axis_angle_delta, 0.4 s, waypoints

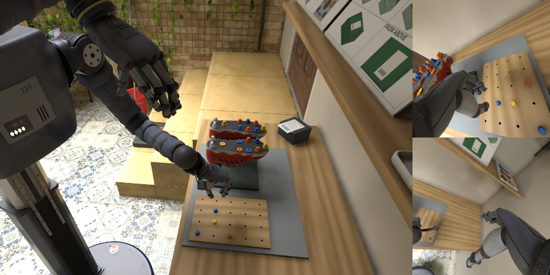R 438 55 613, 0 0 -100, 100 0 0, 96, tips 15 -12 123, 21 106 124, 4 106 125, -13 107 122, -28 104 102. L 478 298 115, -1 1 -100, -68 -73 0, 25, tips 15 -27 125, 24 -67 126, 7 -66 125, -10 -40 66, -21 -39 60. Base. Camera 718 -269 843, -35 71 -61, 89 45 0

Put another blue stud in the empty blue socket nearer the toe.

right position: 0.0 0.0 0.0
left position: 0.0 -0.6 -5.9; rotation: -0.01 -0.04 -1.00 6.6; gripper: 2.5; thumb: 0.0 0.0 0.0; index: 0.0 0.0 0.0; middle: 0.0 0.0 0.0; ring: 0.0 0.0 0.0; little: 0.0 0.0 0.0
base: 0.0 0.0 0.0
